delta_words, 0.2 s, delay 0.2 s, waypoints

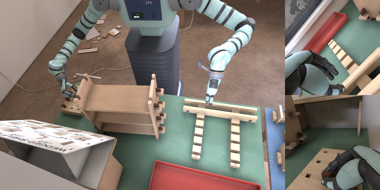R -526 839 653, 74 64 -21, -27 0 -96, 7, tips 13 28 104, 18 48 106, 3 48 105. L 197 776 499, 0 100 1, 27 -1 96, 20, tips 13 -23 105, 18 -56 105, 4 -55 105. Base. Camera 1692, -12 81 58, 99 15 0

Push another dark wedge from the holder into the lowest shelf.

R up 2 close 7t501514495i499489496m501494498 L right 0 tipaway 0 close 1t500500499i500500500m500500500 B500499500
